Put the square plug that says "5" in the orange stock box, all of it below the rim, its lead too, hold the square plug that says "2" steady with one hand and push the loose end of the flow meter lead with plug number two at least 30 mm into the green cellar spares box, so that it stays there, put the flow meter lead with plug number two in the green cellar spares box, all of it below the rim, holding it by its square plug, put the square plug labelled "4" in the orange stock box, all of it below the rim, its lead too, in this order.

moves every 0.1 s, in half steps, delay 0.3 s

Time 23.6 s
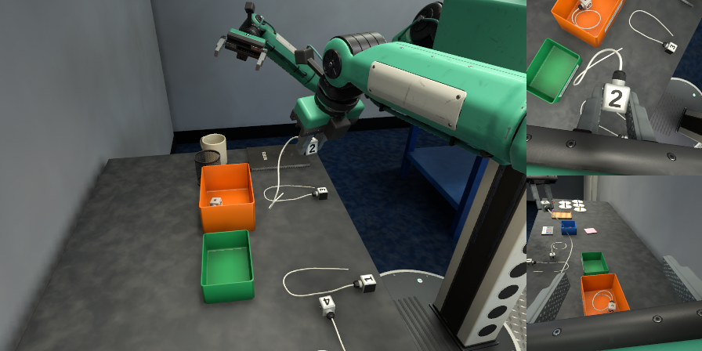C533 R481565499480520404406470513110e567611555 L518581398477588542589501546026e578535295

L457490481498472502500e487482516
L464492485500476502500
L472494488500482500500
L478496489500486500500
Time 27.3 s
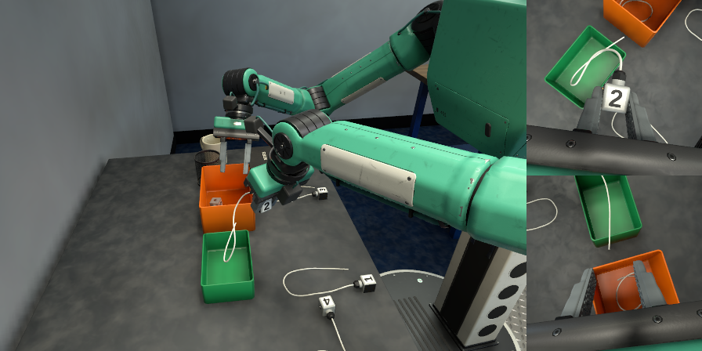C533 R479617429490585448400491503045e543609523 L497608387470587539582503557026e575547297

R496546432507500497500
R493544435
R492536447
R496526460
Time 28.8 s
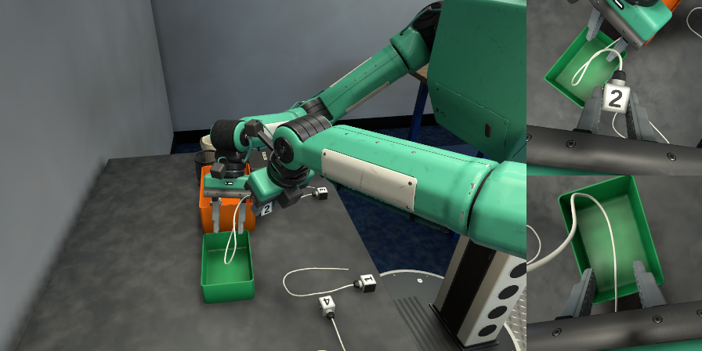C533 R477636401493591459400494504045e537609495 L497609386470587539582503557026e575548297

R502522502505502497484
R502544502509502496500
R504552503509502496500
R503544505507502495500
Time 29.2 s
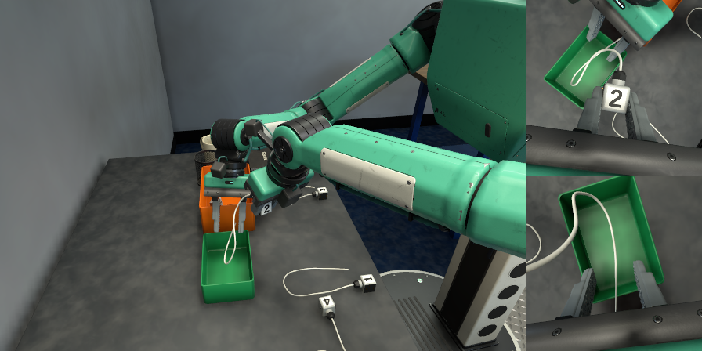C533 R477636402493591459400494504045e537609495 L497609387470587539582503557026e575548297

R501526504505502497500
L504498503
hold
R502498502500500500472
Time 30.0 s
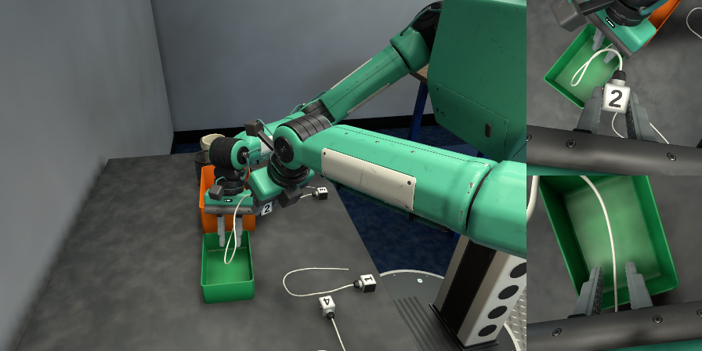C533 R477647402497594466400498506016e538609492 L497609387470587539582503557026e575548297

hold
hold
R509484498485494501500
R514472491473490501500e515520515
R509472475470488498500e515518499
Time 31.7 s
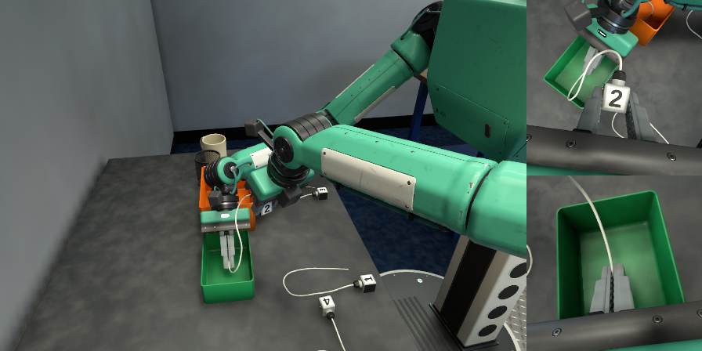C533 R477653389507574434401500490002e544616487 L497609387470587539582503557026e575548297

hold
hold
hold
R501494504
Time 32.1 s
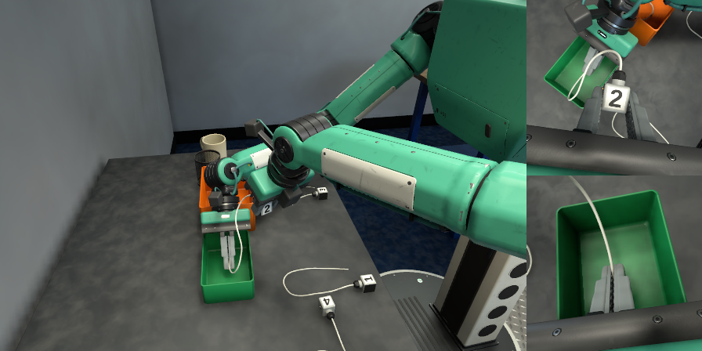C533 R477653389507575434401500490002e544616487 L497609387470587539582503557026e575548297

R500476520
R498458538500500500516
R495444552e495494536
R498440559498502500500e496496540
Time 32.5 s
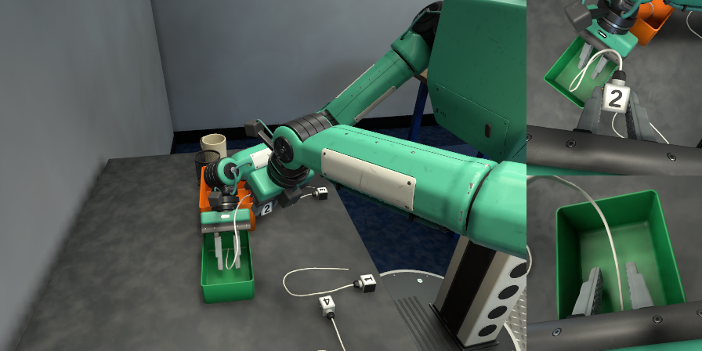C533 R477653389507575434401500490028e544616488 L497609387470587539582503557026e575548297

R504444572498508498500e505502556
R509452584500514498500e512508570
R514460593500520500500e524514582
R520468600500526500500e533518586
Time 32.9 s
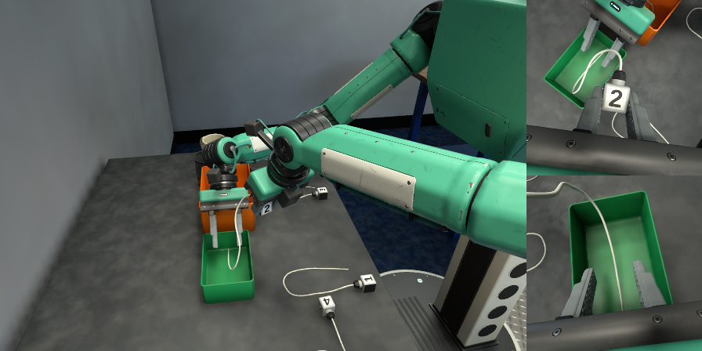C533 R476642399506574433400500491044e543615496 L497609387470587539582503557026e575548297

R522470604500528498500e539514588
R522470602500528498500e540508584
R522470602500528498500e542504582
R522470602502528500500e545500581
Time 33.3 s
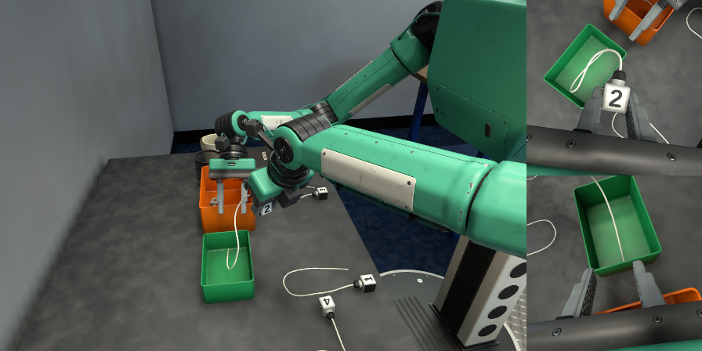C533 R479634419496575434400500505044e549619514 L497609387470587539582503557026e575548297

R522470604502528500500e547496579
R524472603500526498500e548492577
R524472603500526498500e548488575
R522470604500528498500e550484574
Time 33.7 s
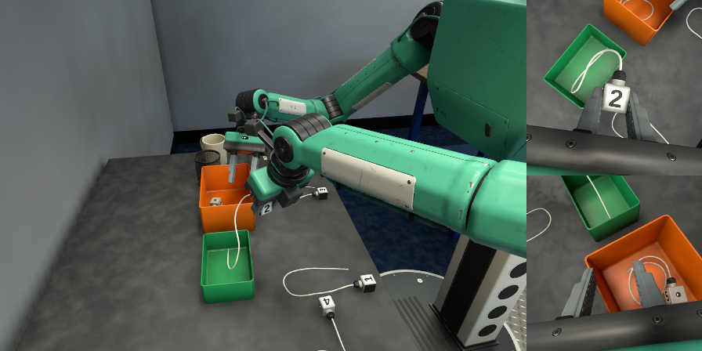C533 R483627441482575436404500527044e558620533 L497609387470587539582503557026e575548297

R521470606502528498500e553478572
R522472604502528500500
R522472604502528500500
R522472602500528498500
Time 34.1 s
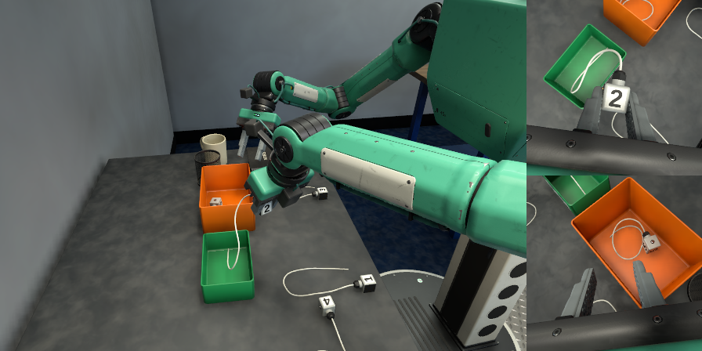C533 R488621463470576442411500546044e570617550 L497609387470587539582503557026e575548297

R522472601500528498500e558470555
R521472596502526500500e558472547
R519478577502520500500
R514484554500514500500
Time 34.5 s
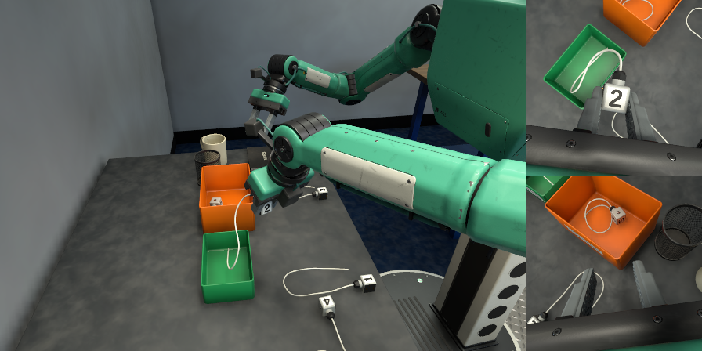C533 R493615486459576450423500563044e583610566 L497609387470587539582503557026e575548297

R507492528500508500500
hold
hold
hold
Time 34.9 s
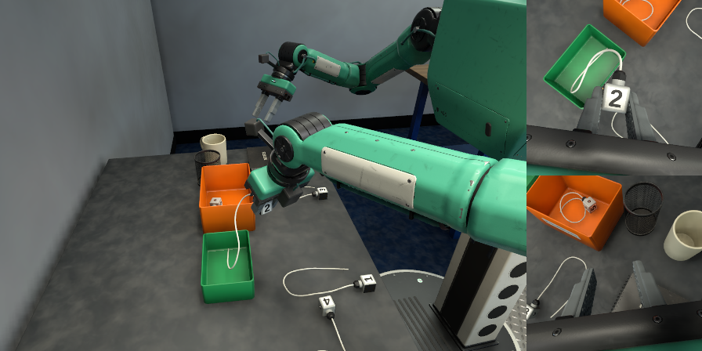C533 R497611502452576457433500574044e594605574 L497609387470587539582503557026e575548297

hold
hold
hold
hold
hold
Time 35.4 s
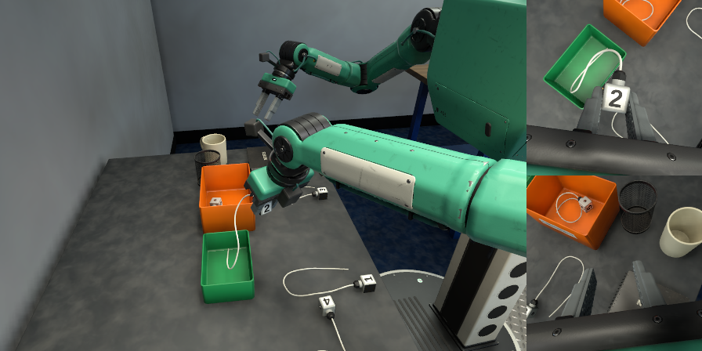C533 R497610504451576458434500575044e595605574 L497609387470587539582503557026e575548297

L486516507496488499500
L472536519494474499500
R502498498 L466546526493468496500e452504547
L470548525493466496500e453502550
L476546526495464497500e457512548
L481546525496464497500
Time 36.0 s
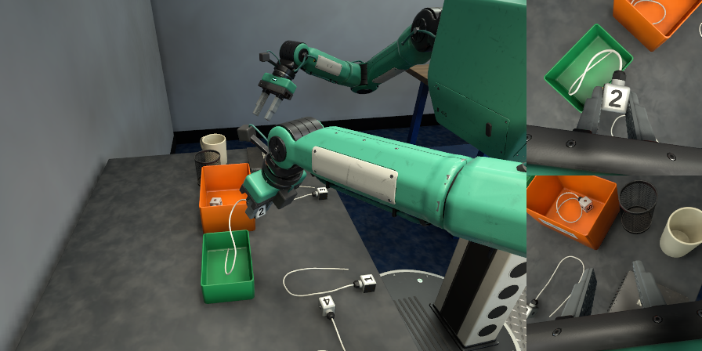C533 R497610503451576458434500575044e595605574 L493614390467589533575503566026e571549300

L481546521497464493500
L482548519500466490500
L481546514503468486500
L482544511506468483500
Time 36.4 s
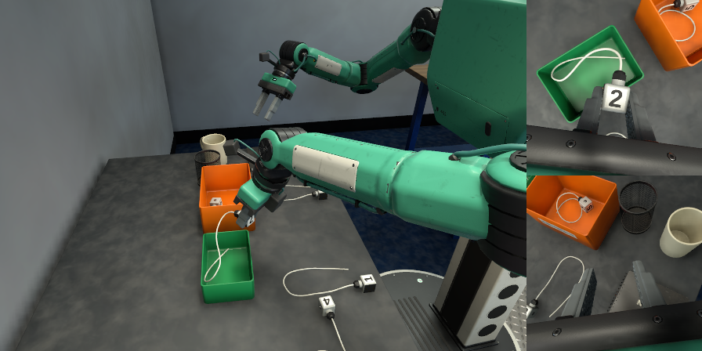C533 R497610503451576458434500575044e595605574 L487624395464591520555504583026e562551310

L482546509508470483500
L485548505509474484500
L487552502509480486500
L490552498508486489500
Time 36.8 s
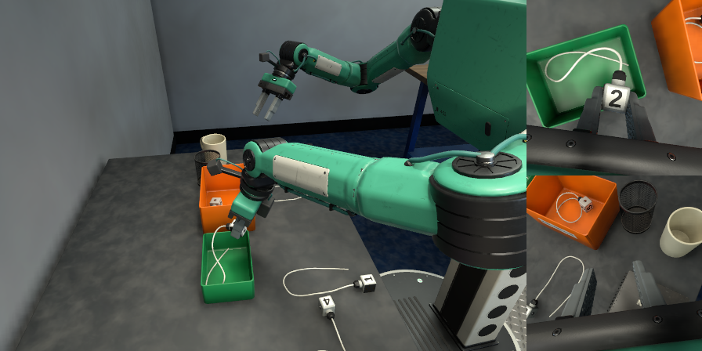C533 R497610503451576458434500575044e595605574 L483635398470594515533496594026e556557320

L495548497506492493500
L498542498
L502538498
L502532498e495516513
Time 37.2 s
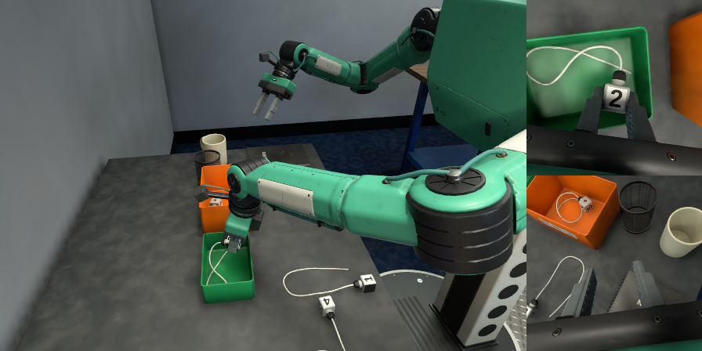C533 R497610503451576458434500575044e595605574 L480647399478596517519487597026e554565325

L502520498e496508509
hold
hold
hold
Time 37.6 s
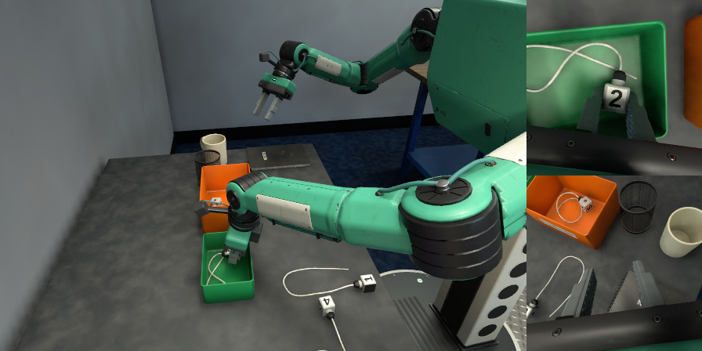C533 R497610503451576457434500575044e595605574 L479655399479596517519487597026e554570328

hold
hold
L503498496
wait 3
L502498498500500500512
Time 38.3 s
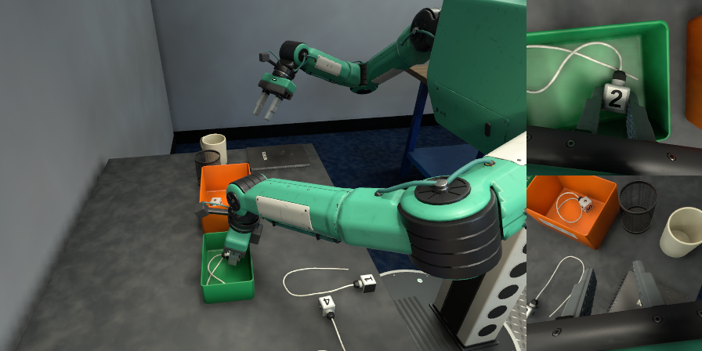C533 R497610503451576457434500575044e595605574 L479655399479596517519487597026e554570328

hold
hold
hold
L502482498
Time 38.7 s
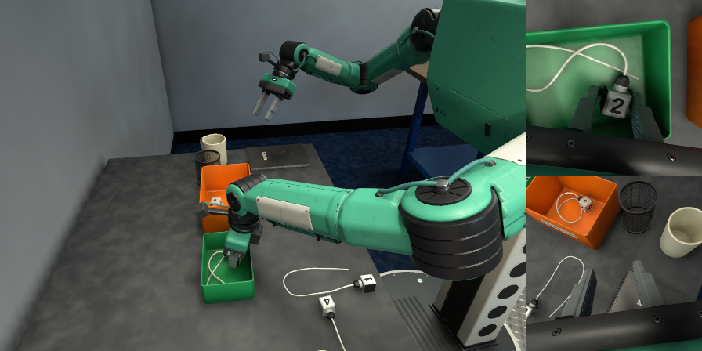C533 R497610503451576457434500575044e595605574 L479655398479596517519487597038e554570328

L502454498
L509428494500498500500
L521414486500496502500
L542424474497490505506
